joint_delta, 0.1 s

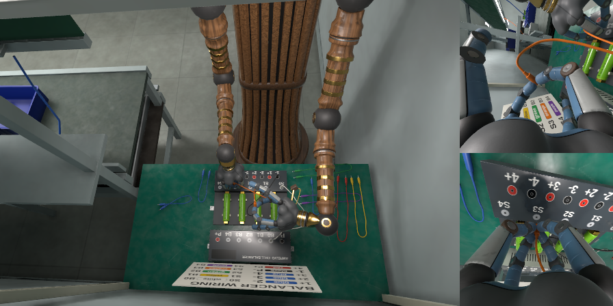R joints -4 -9 -1 107 1 -87 -51, 524 -200 92, 19 4 -98, 56 82 14, 6, tips 0 -13 178, 15 0 179, 0 12 178, -11 0 178. L joints -10 31 8 58 73 -101 -37, 687 -92 325, -26 -94 -21, -78 33 -53, 4, tips 0 11 162, 115 0 177, 0 -12 162, -115 0 177. Torso joints 622. Base. Camera 934 -63 1466, -39 -11 -92, -4 99 -10

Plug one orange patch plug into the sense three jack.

R499502499485495512501494t500516490i476500484m500476484r524500484 L500500500500500500500496t500488490i500500500m500517487r500500500 B500500500
